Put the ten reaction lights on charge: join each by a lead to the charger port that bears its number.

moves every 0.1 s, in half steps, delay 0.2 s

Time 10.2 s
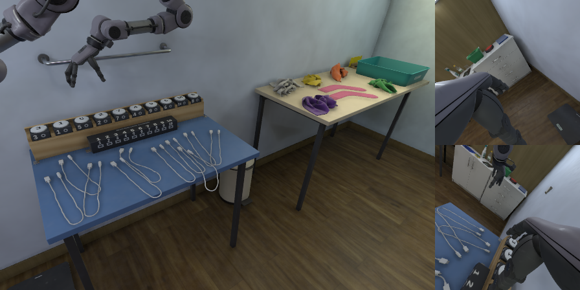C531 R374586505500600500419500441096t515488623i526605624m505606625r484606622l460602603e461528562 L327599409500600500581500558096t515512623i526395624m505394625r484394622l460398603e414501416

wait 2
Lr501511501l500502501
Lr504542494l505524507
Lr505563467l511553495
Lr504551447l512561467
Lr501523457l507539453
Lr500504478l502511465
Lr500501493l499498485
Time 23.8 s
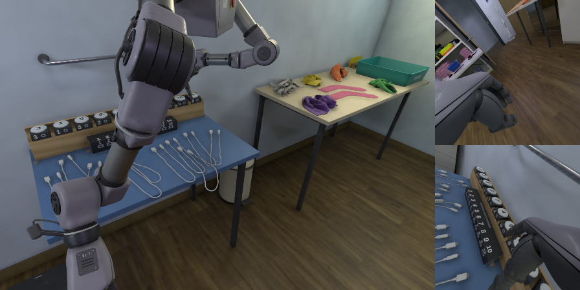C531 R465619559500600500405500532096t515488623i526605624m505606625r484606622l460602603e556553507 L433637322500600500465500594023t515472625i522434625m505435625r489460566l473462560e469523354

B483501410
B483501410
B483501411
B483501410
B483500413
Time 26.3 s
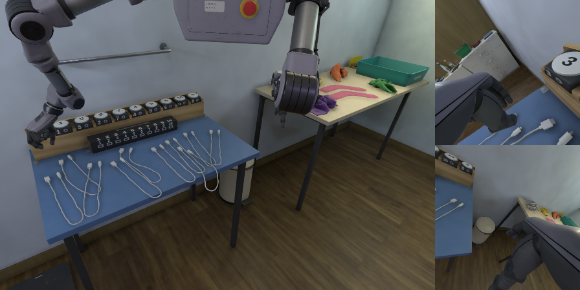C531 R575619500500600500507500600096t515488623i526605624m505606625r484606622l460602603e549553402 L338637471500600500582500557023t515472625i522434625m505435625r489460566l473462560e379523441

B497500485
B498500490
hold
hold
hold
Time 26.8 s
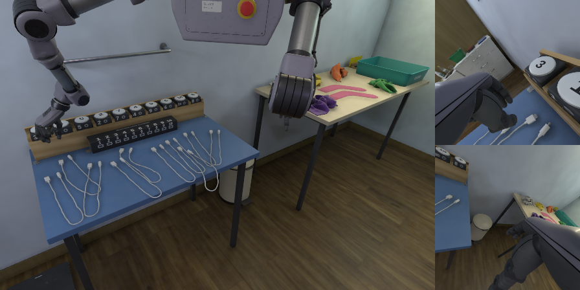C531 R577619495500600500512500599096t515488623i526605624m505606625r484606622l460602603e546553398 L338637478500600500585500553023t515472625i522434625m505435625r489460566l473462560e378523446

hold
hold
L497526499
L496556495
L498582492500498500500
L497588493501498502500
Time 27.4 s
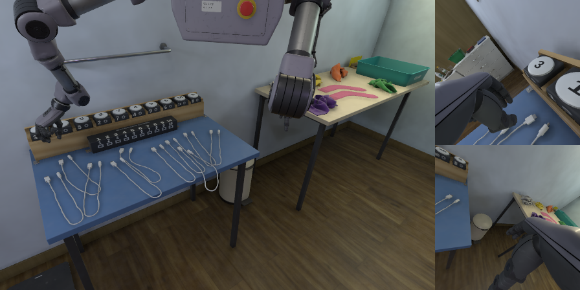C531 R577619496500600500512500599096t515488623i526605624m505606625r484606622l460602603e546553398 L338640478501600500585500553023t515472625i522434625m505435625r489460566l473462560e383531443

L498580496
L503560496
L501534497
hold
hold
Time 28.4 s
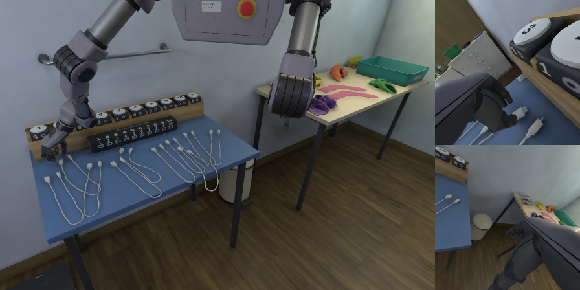C531 R577619495500600500512500599096t515488623i526605624m505606625r484606622l460602603e546553398 L337662476500600500585500553023t515472625i522434625m505435625r489460566l473462560e400556449

L500514500501500502500t500494500i500505500m500505500
L502508499
Lt500494500i500505500m500505500
Lt501493499i500505500m500505500
Lt501498499i500503500m500503500
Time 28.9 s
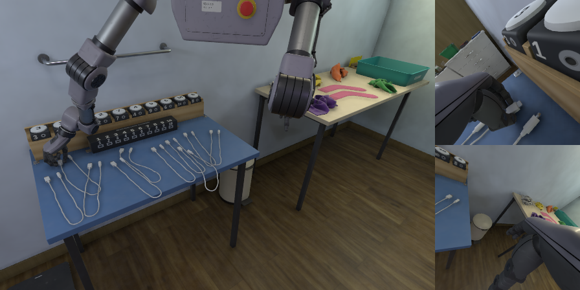C531 R577619496500600500512500599096t515488623i526605624m505606625r484606622l460602603e547553398 L337666476500600500585500552016t514470625i522438625m505439625r489460566l473462560e402559451

Lt502483494i499506497m500506497r500500499l500500499
Lt504468487i499513494m500512493r500500497l500500497
Lt506458479i499517492m500516490
Lt506460480m500516491r500500497
L502502495t506461481i499518493r500500497l500500498
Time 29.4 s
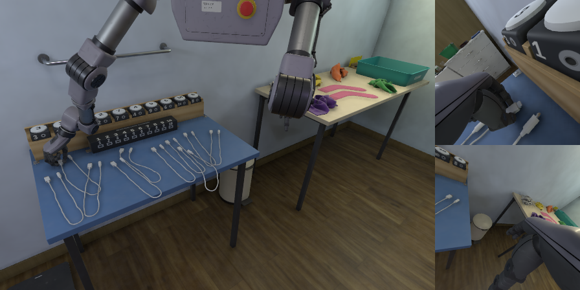C531 R577619496500600500512500599096t515488623i526605624m505606625r484606622l460602603e547553398 L337666476500600501585499552011t514468624i522441625m505441625r489460564l473462558e402559451

L508488485t506462481l500500498
L520470473m500517491r500500497l500500498
L538448464i498519492r500499497l500500498
L558442468498498501500
L576456492498496501500r500499498l500499498
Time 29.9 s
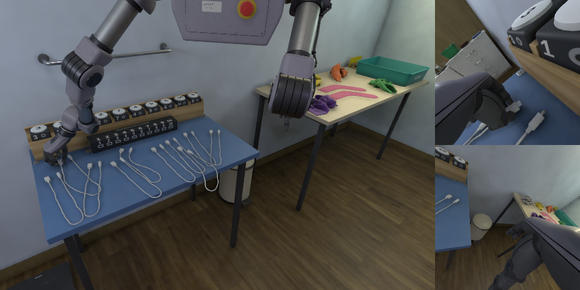C531 R577619495500600500512500599096t515488623i526605624m505606625r484606622l460602603e547553398 L340662473500600500585500553010t514466624i522440625m505441625r489460560l473462555e399552442

L588478522498496501500
L592498544500496500500r500499498l500499498
L591506554500496500500
L588510557498494501500
L584512559r500499499l500499499
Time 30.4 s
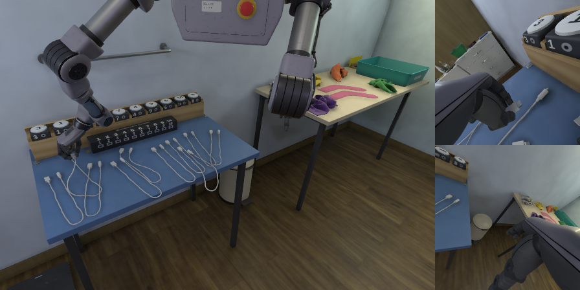C531 R577619495500600500512500599096t515488623i526605624m505606625r484606622l460602603e546553398 L361655475498600499583502555010t514466624i522440625m505441625r488458556l473461552e403551434

L573520558498496501500
L554524556
L518520551500498500500
L489510541
L483504524
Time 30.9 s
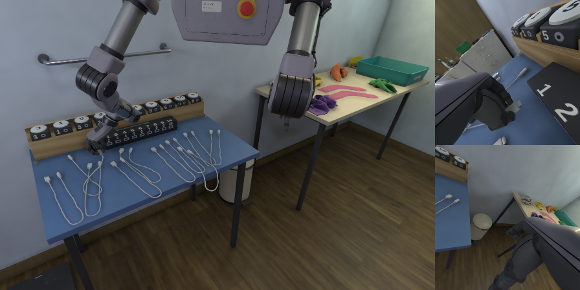C531 R577619495500600500512500599096t515488623i526605624m505606625r484606622l460602603e546553398 L379659490497600498581504558010t514466624i522440625m505441625r488457555l472460551e417565442

hold
hold
hold
hold
L497500508
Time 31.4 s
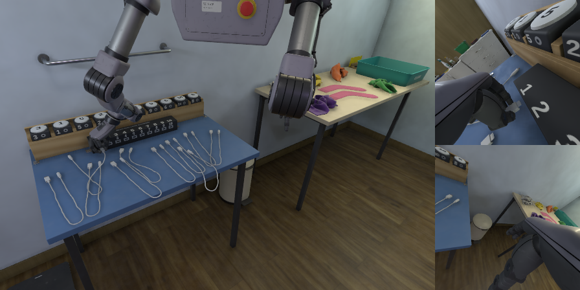C531 R577619495500600500512500599096t515488623i526605624m505606625r484606622l460602603e547553398 L377660494497600498581504558010t514466624i522440625m505441625r488457555l472460551e416566445

L494502514
L493500517
L492500511
L494500510
L494500510
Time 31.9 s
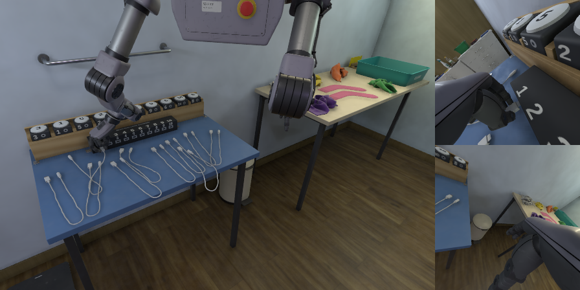C531 R577619496500600500512500599096t515488623i526605624m505606625r484606622l460602603e547553398 L376660497497600498581504558010t514466624i522440625m505441625r488457555l472460551e416567448

L495498513
L493498517501502502500
L492498520
L491496522
L490494525
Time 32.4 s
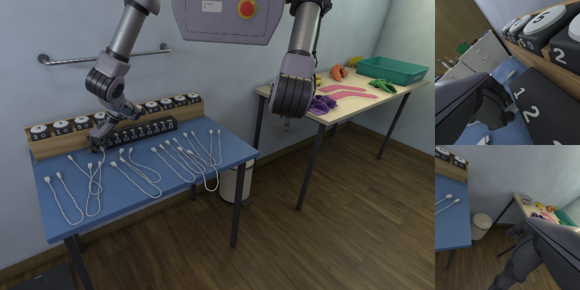C531 R577619495500600500512500599096t515488623i526605624m505606625r484606622l460602603e547553398 L375661498497600497581504558010t513466624i522440625m505440625r488457555l472460551e416568449

L489496528
L488496526
L493498521t511464482i498520491m500519490l500499500
L493498521
L493496523
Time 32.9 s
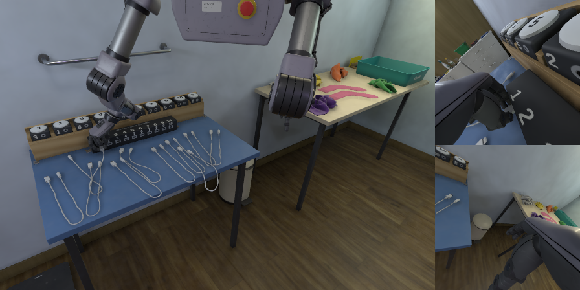C531 R577619495500600500512500599096t515488623i526605624m505606625r484606622l460602603e547553398 L374660499497600497581505558010t509465624i522441625m505440625r488457555l472460551e415568451

L493496523t513464482
hold
hold
L496498511t506480493i499510496m500510495
L497498504t498500500i500501500m500499500
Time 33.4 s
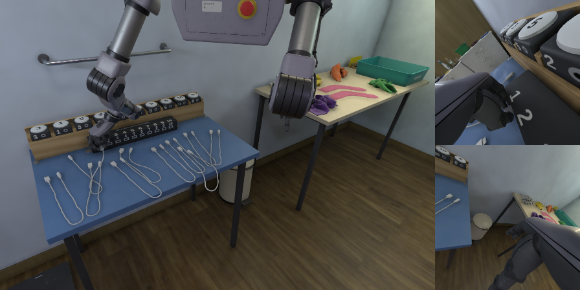C531 R577619495500600500512500599096t515488623i526605624m505606625r484606622l460602603e547553398 L374660500497600497581505558010t512466624i522441625m505440625r488457555l472459551e415568451

L499498498i500499500
L499500494t498500499m500499500
L501500493m500499500
L503494492t499500499i500499500m500499500
L511472490t500503500i500495500m500495500r500500501
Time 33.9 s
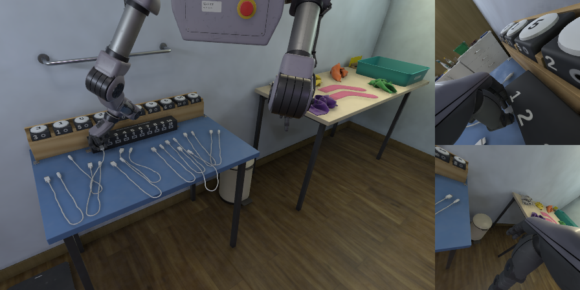C531 R577619496500600500512500599096t515488623i526605624m505606625r484606622l460602603e546553398 L374660500496600498581504558015t510469624i522439625m505439625r488457555l472459551e415567449

L524454490t503505500i501494500r500502505l500502504
L552454497499498498500t504504500i500496500m500497500r500501505l500501504
L581468507501494497500t504501500i500499500r500501505l500501504
L601486516501494497500r500501505l500501504
L604498518501494497500t502499501r500501505l500501504
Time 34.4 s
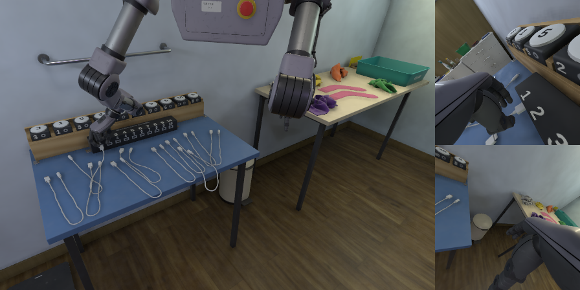C531 R577619495500600500512500599096t515488623i526605624m505606625r484606622l460602603e546553398 L381652498497600498581504559024t513473624i522434625m505434625r488458560l473461555e416565443

L603504521501494497500r500501504l500501503
L603506524502494499500l500501502
L604508523502494499500
L601508520501494497500
L596516520501494497500
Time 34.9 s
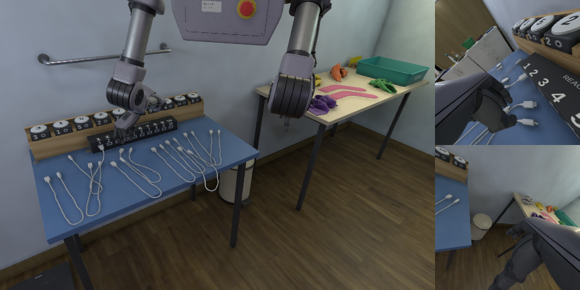C531 R577619495500600500512500599096t515488623i526605624m505606625r484606622l460602603e546553398 L408651503498600499578502563023t515472625i522434625m505434625r489460566l473462559e440575444

L588526517
L566536512500496500500
L541540507
L515528504502498499500
hold
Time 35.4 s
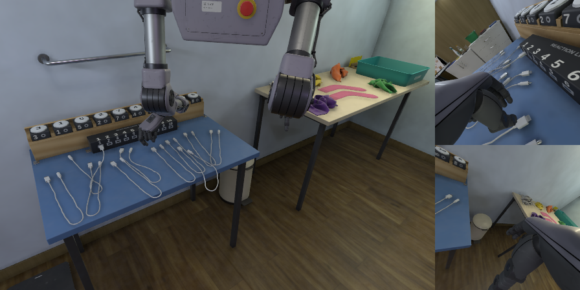C531 R577619495500600500512500599096t515488623i526605624m505606625r484606622l460602603e546553398 L430658507499600499575501566023t515472625i522434625m505434625r489460566l473463560e458578451

hold
hold
L502516499499504498500
L502532499499508498500
L502532499499508498500
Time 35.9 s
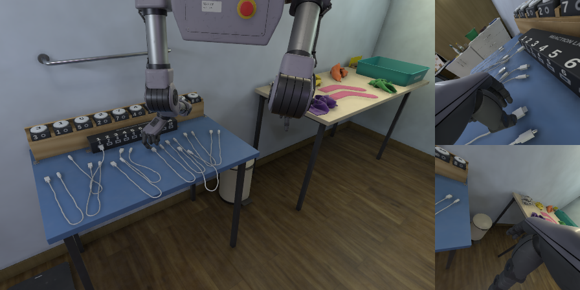C531 R577619495500600500512500599096t515488623i526605624m505606625r484606622l460602603e547553398 L431660508500600500575500566023t515472625i522434625m505434625r489460566l473463560e458578451

L500524500t500497500i500501500m500502500
L500514500t500494500i500504500m500505500
L500508500
Lt501494500i500504500m500505500
Lt501493499i500504500m500505500
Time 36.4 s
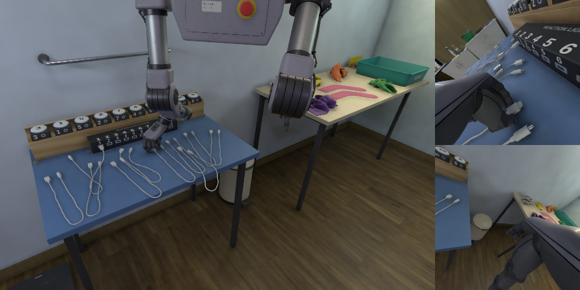C531 R577619496500600500512500599096t515488623i526605624m505606625r484606622l460602603e547553398 L432666508501600500578500563018t514470625i522436625m505437625r489460566l473463560e458578453

Lt501498499i500504500m500500499
Lt501496499i500501500m500501499
Lt503481494i500506498m500507497r500500499l500500499
Lt505467487i499512495m500514494r500500497l500500497
Lt506459479i499518492m500518491
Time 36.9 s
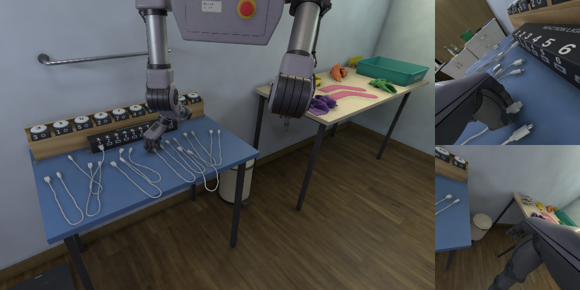C531 R577619496500600500512500599096t515488623i526605624m505606625r484606622l460602603e547553398 L432666508501600500578499563015t514469625i522440625m505439625r489460566l473463560e458578453

L498502496t506461480r500500497
L497484495m500519490r500500497l500500498
L491462495t506463481l500500498
L463452498499502503500r500500497l500500498
L436458500499504503500r500499497l500500498
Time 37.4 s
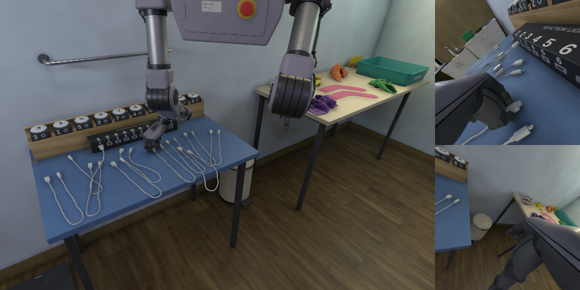C531 R577619495500600500512500599096t515488623i526605624m505606625r484606622l460602603e547553398 L431664507501600499578500563010t514465624i522440625m505440625r489460561l473463556e458578451

L412476498499504503500t506466483i499517493m500518491l500499498
L406494499497506504500t505473489i499513495m500514493r500499497l500499498
L411510503497506504500r500499498l500499498
L420518514497506504500
L442516526t504471488i499514495m500515493r500498499l500499499
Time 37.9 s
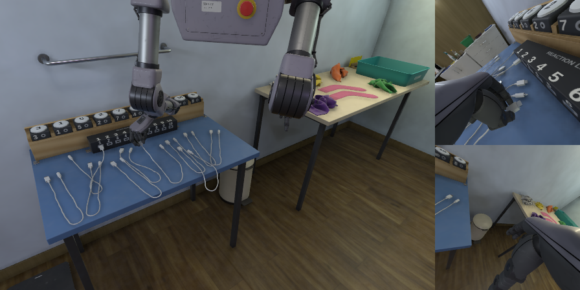C531 R577619495500600500512500599096t515488623i526605624m505606625r484606622l460602603e547553398 L412658507498600498580503560011t514466624i522440625m505440625r488459557l473462553e441576450

L464510531t505467485i499516494m500517492l500499499
L485504520t505464482i499518492m500518490l500499499
Ll500499499
L500500500
Li499517493
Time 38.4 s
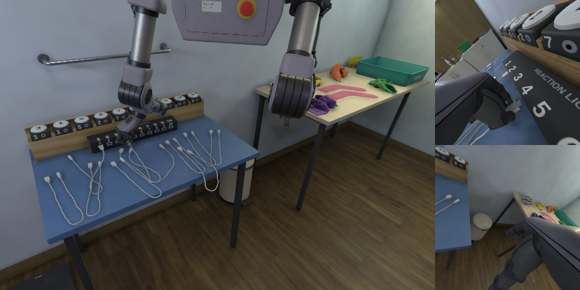C531 R577619495500600500512500599096t515488623i526605624m505606625r484606622l460602603e547553398 L401661512497600497581504559010t513466624i522440625m505440625r488457555l472460551e436577456

L499500503t506471488i499513495m500515493
L499500507t505473489i499512496m500514493
L498498514500502500500
L494498516
L493500512
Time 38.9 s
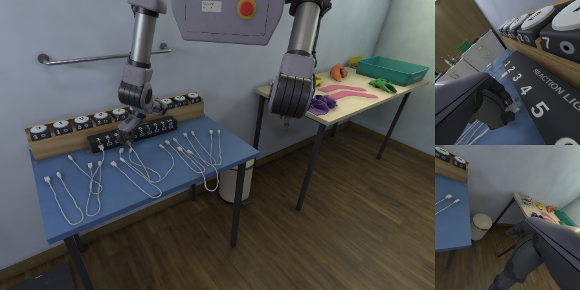C531 R577619495500600500512500599096t515488623i526605624m505606625r484606622l460602603e547553398 L401661513497600497581504558011t514466624i522440625m505440625r488457555l472460551e436577457

L492500511
L494500512
L494498514t505469486i499515494m500516492
L494498514t506466484i499517493m500518491
L493498517t507463481i499518492m500520489
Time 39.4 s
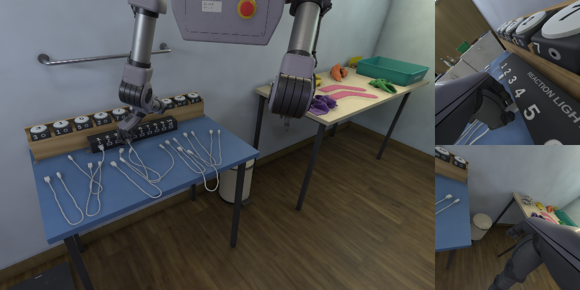C531 R577619495500600500512500599096t515488623i526605624m505606625r484606622l460602603e547553398 L400660516497600497581504558011t513466624i522440625m505440625r488457555l472460551e435577460

L492498520
L493496521t509463481
L493496523
L492496524
L491494527
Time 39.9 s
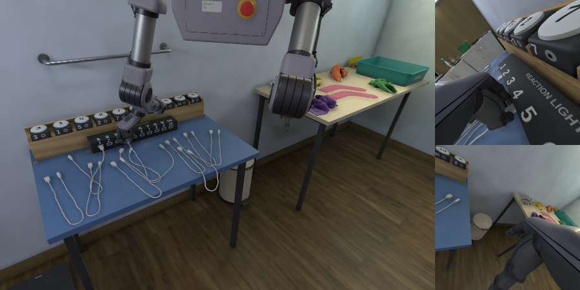C531 R577619495500600500512500599096t515488623i526605624m505606625r484606622l460602603e547553398 L399661516497600496581504558010t512465624i522440625m505439625r488457555l472460551e435577461

L491494527t508462481m500519491
L491494527
hold
hold
hold
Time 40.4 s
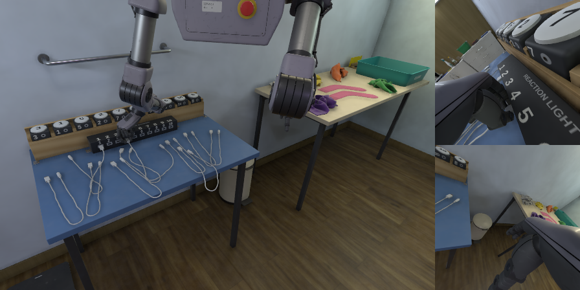C531 R577619495500600500512500599096t515488623i526605624m505606625r484606622l460602603e547553398 L399660517497600496581504558010t511465624i522439625m505439625r488457555l472460551e434578463

L496498515t505480493i499510497m500510496
L497498508t501500500i500501500m500501500
L499498503t500501500i500499500m500499500
L501500497
L503500496t500500499i500499499m500499499
L502496495
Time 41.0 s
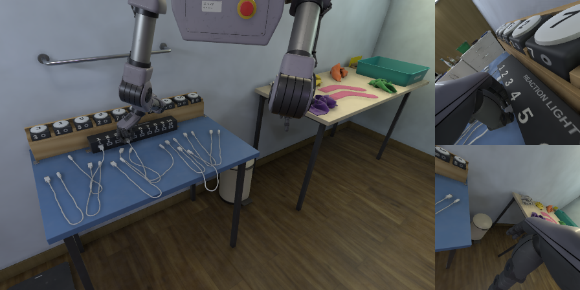C531 R577619495500600500512500599096t515488623i526605624m505606625r484606622l460602603e546553398 L399660518497600497581504558014t511467624i522438625m505438626r488457555l472460551e434577461

L504474489500502500500t500504500i500495500m500495500
L505454482500506500500t502506500i501494500r500502504l500501504
L500454473499518498500t503505500i500496500m500498500r500503506l501503505
L493470468501530497500r500501506l501502506
L487490464501538497500t502500501i500502501r500501506l500501505
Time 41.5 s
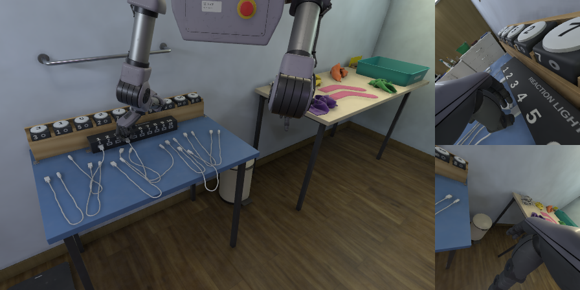C531 R577619496500600500512500599096t515488623i526605624m505606625r484606622l460602603e547553398 L399653514497600498585504553025t513473624i522432625m505433626r488459559l473461554e432575453

L482506462501538497500r500501505l500500504
L481520465503538496500
L483528470503536496500t501499500
L487532477501532497500
L492534484502526499500
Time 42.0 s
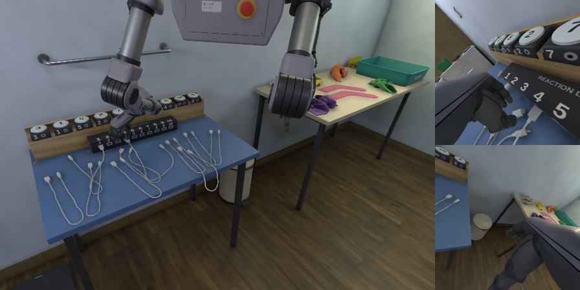C531 R577619495500600500512500599096t515488623i526605624m505606625r484606622l460602603e547553398 L395655505500600499598501522024t514473625i522434626m505434625r489460566l473462559e428569439

L496522491502514499500
hold
L498500501
hold
hold
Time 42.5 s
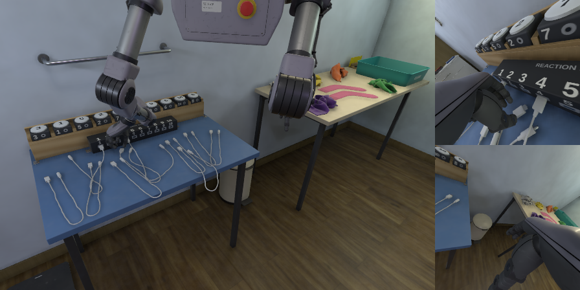C531 R577619495500600500512500599096t515488623i526605624m505606625r484606622l460602603e547553398 L394660503500600500599500510023t515472625i522434626m505434625r489460566l473462559e428568437

hold
L501518502500502500500
L499534503
L501534502
L500524500501500502500t500498500i500503500m500502500
L500514500t500495500i499506500m500505500
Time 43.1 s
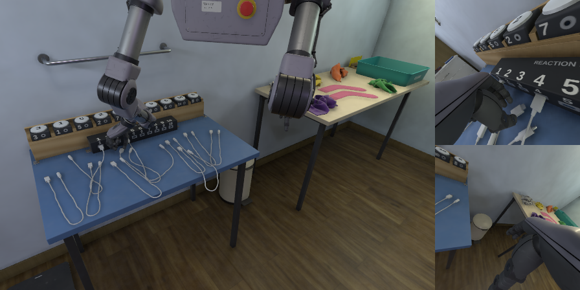C531 R577619495500600500512500599096t515488623i526605624m505606625r484606622l460602603e546553398 L394664503501600500600499509023t515472625i522434626m505434625r489460566l473462559e429570439

L499508498t500495500i499506500m500505500
L499506498t500494500i499507500m500505500
Lt501493500i499507500m500505500
Lt501497499i500503499m500505500
Lt501495499i500503499m500501500
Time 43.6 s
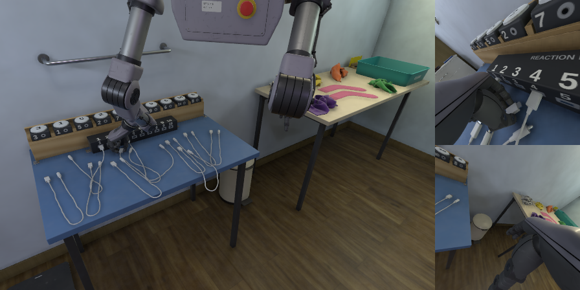C531 R577619495500600500512500599096t515488623i526605624m505606625r484606622l460602603e547553398 L394666504500600500600500509015t514470625i522440626m505440625r489460566l473462559e430570440

Lt502480494i499510497m500506497r500500499l500500499
Lt504466487i499517494m500512493r500500497l500500497
Lt506457479i498522490m500517490
L501504493m500517490r500500497
L504492476t507458479m500518490r500500497l500500498
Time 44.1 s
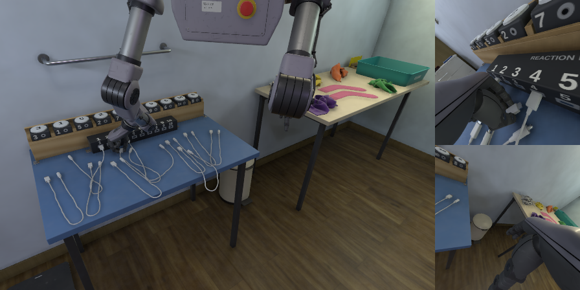C531 R577619496500600500512500599096t515488623i526605624m505606625r484606622l460602603e547553398 L394666504500600501600500509011t513469625i521443626m505442625r489460564l473462557e430570440

L508476456500498500500i498522490l500500498
L512448456498488501500r500500497l500500498
L521434479498480501500t509459479r500499497l500499498
L545450520500474500500t510462481i498524489m500514493l500499498
L570478553498472501500
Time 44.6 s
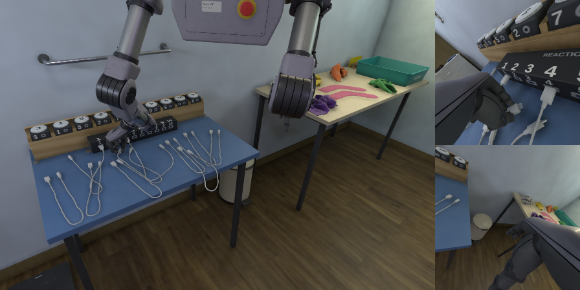C531 R577619495500600500512500599096t515488623i526605624m505606625r484606622l460602603e547553398 L396659496499600500599501515007t511465624i521442626m505445624r489460560l473462554e429566431

L587496574499470503500t511462481i498525488r500499498l500499498
L589502579499470503500
L585506574498472501500
L580508574498472501500m500513493r500499499l500499499
L571516574499472503500
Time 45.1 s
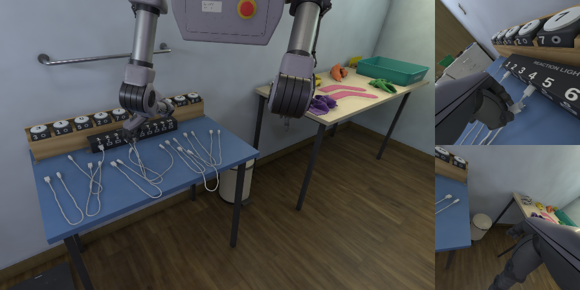C531 R577619495500600500512500599096t515488623i526605624m505606625r484606622l460602603e546553398 L415654511498600499592502539007t512465624i521441627m505445624r488458556l472461552e448577448

L552524570499474503500
L517526558498482501500
L489520545499490498500
L483510524i498527487
L492502506500500500500
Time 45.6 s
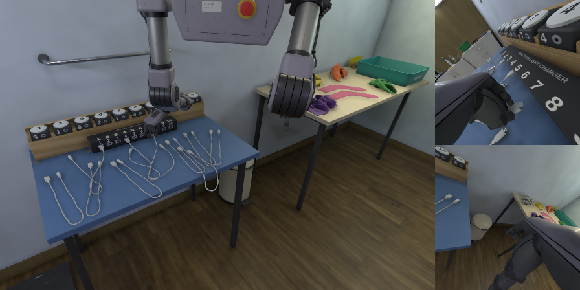C531 R577619496500600500512500599096t515488623i526605624m505606625r484606622l460602603e546553398 L427660528497600498582504558007t513465624i521441627m505445624r488457556l472460551e456581471

hold
hold
hold
L496500506
L494502510
